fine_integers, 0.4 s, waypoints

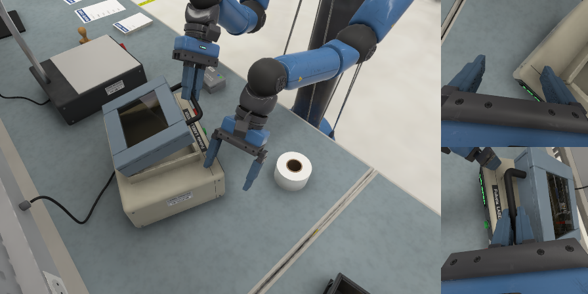R 658 -119 1068, 64 22 -74, 73 -46 50, 12. L 741 43 979, 59 -2 -80, 2 -100 4, 94. Camera 1010 222 1509, -48 -35 -80, -57 82 -2
65822,-11876,106848,23165,15167,10436,1167,74109,4302,97915,29587,483,9723,9385

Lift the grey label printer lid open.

70895,-15021,114668,22648,14918,10592,0,73334,4557,98841,30010,340,9491,9400
